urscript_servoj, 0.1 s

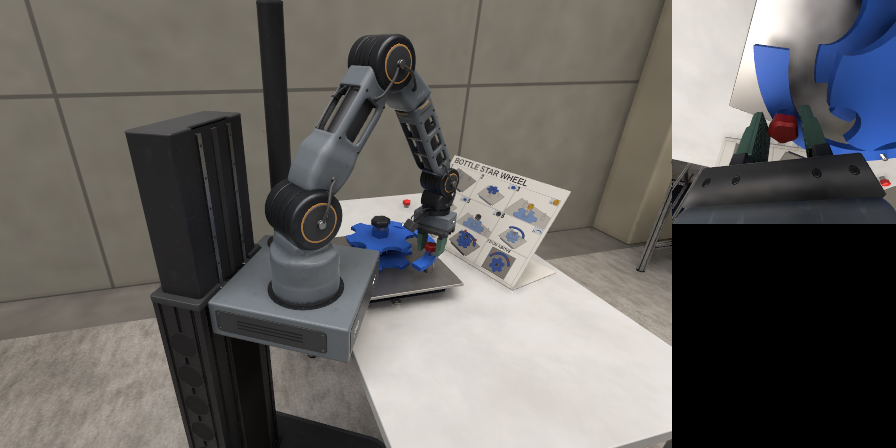R joints -52 28 120 -1 32 -16, 298 308 126, 0 -1 -100, -93 37 0, 39. Torso joints 578. Base. Camera 306 -607 607, -26 87 -42, 96 29 0
servoj([-0.9157, 0.4956, 2.0861, -0.0090, 0.5633, -0.2712])
rq_move(149)
set_torso([0.578])
set_base([0.000, 0.000, 0.0000])

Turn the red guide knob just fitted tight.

servoj([-0.9168, 0.4952, 2.0873, -0.0115, 0.5603, -0.6867])
set_base([0.000, 0.000, -0.0004])
